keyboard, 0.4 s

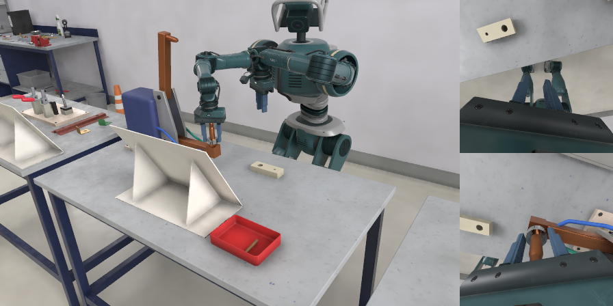R -105 585 1343, 0 100 0, -99 0 17, 46. L 95 508 1445, 0 100 1, -41 -1 91, 30. Base. Camera 710, -3 44 90, 100 6 0

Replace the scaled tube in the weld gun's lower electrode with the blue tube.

R> e40 x45
